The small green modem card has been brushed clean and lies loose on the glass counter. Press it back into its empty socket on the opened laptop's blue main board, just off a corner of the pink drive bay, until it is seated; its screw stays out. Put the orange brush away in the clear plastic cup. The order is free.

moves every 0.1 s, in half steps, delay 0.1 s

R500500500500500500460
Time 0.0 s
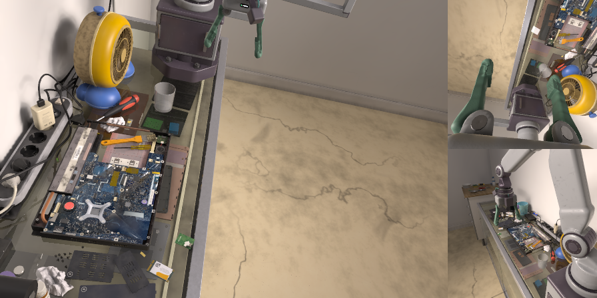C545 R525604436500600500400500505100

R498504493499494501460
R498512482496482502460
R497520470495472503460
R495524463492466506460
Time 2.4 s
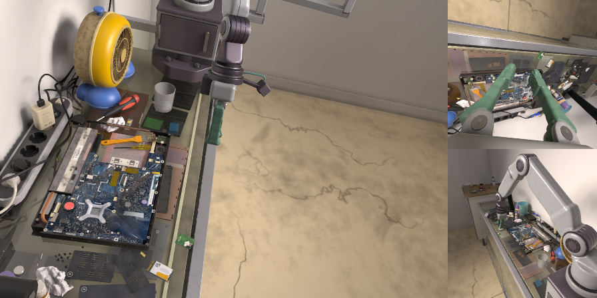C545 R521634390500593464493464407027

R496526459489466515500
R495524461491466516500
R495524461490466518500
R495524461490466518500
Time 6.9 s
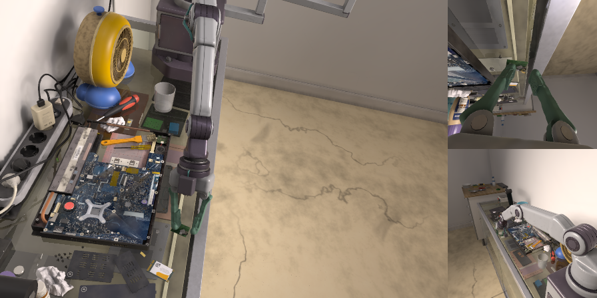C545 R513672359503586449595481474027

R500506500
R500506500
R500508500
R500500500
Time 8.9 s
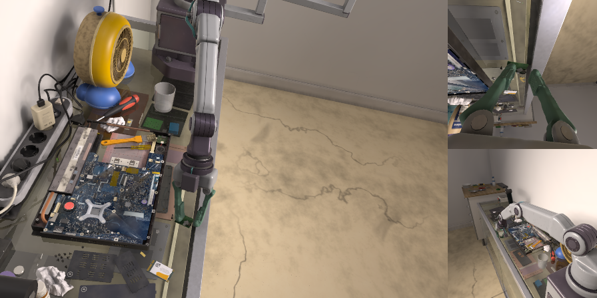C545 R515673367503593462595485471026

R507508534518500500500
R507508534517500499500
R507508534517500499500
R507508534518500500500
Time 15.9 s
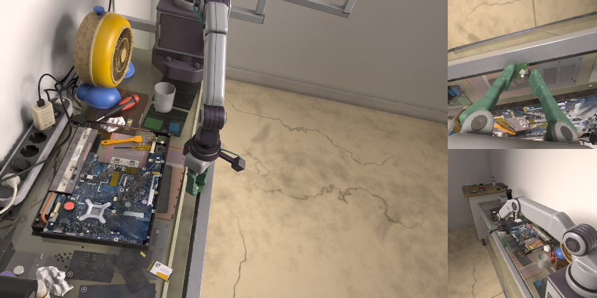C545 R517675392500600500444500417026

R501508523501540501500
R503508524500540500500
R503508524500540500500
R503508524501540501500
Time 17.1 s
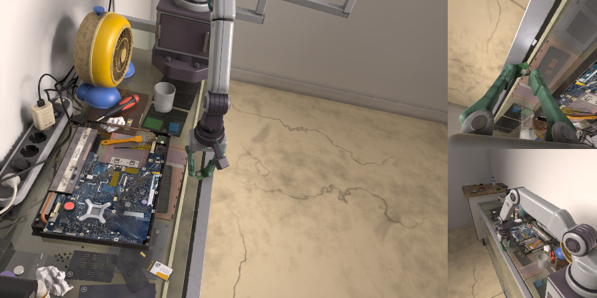C545 R519675404500600499400500491026

R507508525503540500500
R509508526501540501500
R509508526501540501500
R509508526503540500500
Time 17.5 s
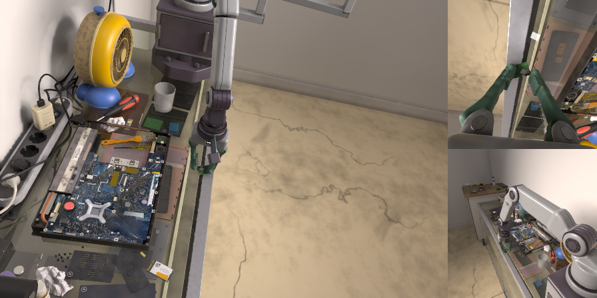C545 R521674409500600499402500521026

R509508526503540500500
R510508525501540501500
R508508524501536501500
R505500518503522500500
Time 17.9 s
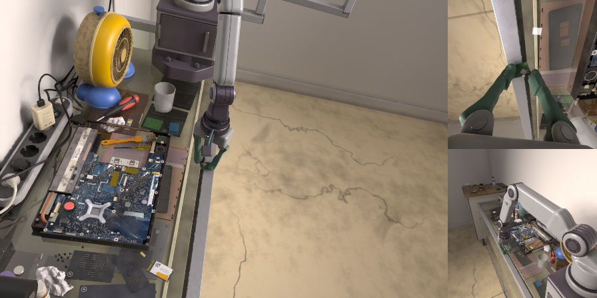C545 R523674413500600498412501548026

R502494510
R503492500501488501500
R504492496502472504524
R505494494502464504500
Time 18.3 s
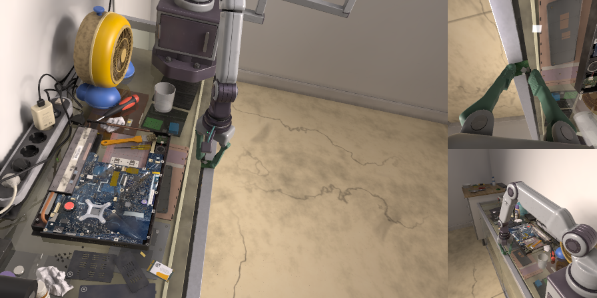C545 R523673414499600500409499542027

R504498493501462501500
R505500494501462501500
R505500494500464503500
R504498496500470503500
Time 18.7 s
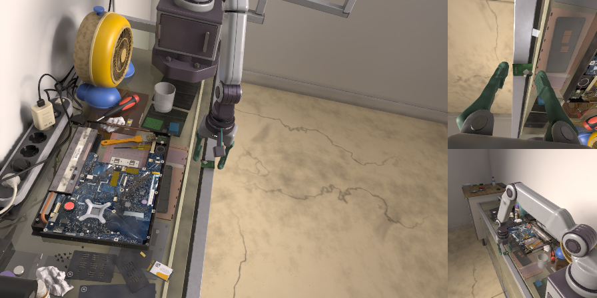C545 R524673412497600500401497515051

R503498497501480501500
R501500499500490500500
hold
hold
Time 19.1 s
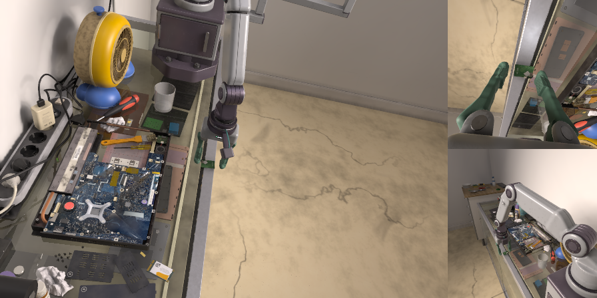C545 R525673412497600500400497506051

hold
R499504499500490503503
R496508499502480507500
R496510499500484506500
R499510499
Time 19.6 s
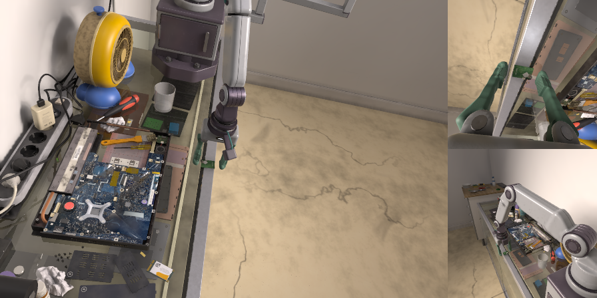C545 R524674412494600500400494496054

R500510500
R500508500
R500506500
R500504500
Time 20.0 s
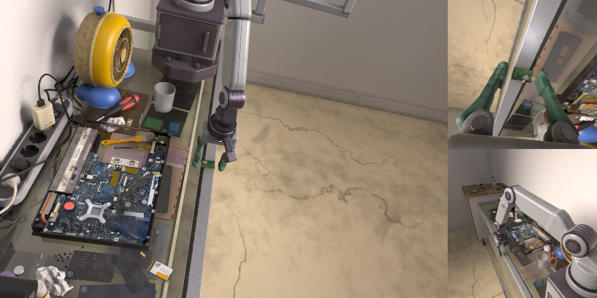C545 R524676412494600500400494496054

hold
hold
hold
R500502500500500500477
hold
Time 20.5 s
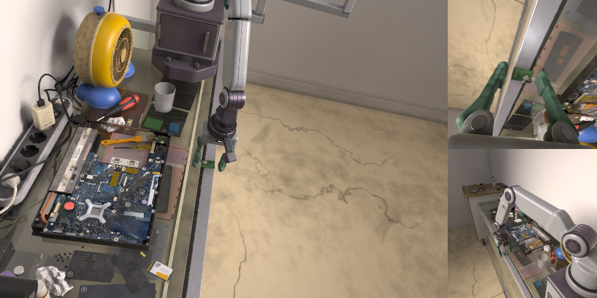C545 R524676412493600500400493496050

hold
hold
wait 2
R503502500501500499490
hold
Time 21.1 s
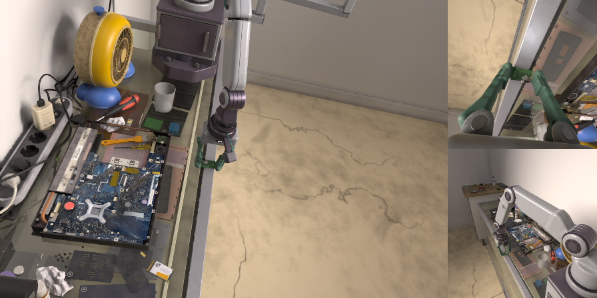C545 R524676412493600500400493496037

hold
R500502500499500499500
hold
hold
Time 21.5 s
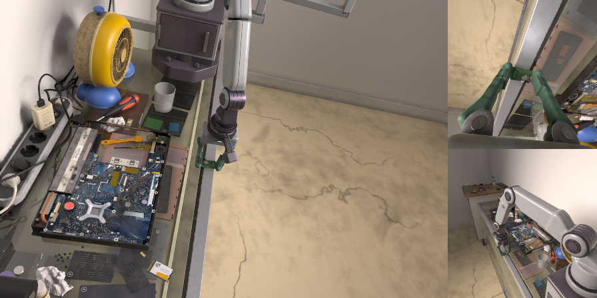C545 R524676412493600500400493496037

hold
R496490499
R487474496
R473454492
R460446488501502496500
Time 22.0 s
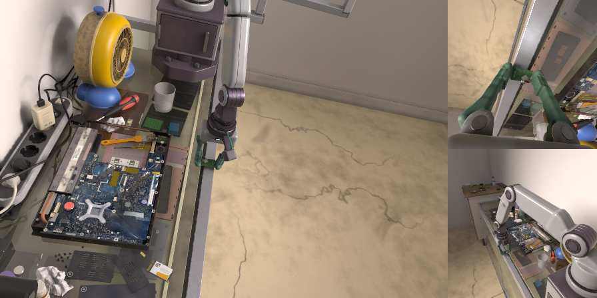C545 R522672411494600500400494496037

R444458482501504490500
R431478478501506484500
R425490476500506482500
R425496476500504482500
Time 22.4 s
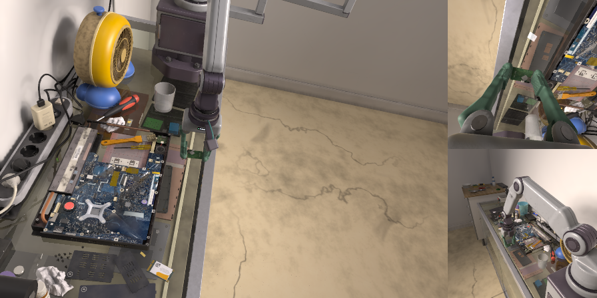C545 R512665407501600500400501499037

R428504476499504483500
R431512478498504487500
R448516483
R467516489
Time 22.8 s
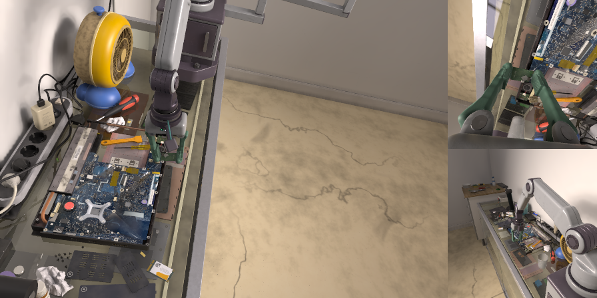C545 R495666402514599500401514502037

R486510495
R496502499500500500500
hold
hold
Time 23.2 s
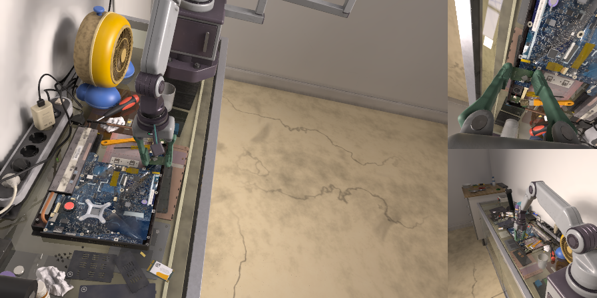C545 R492667401514599500401514502037

hold
R499504499500498500500
R494508497500494500500
R493510496500492500500
R496510499
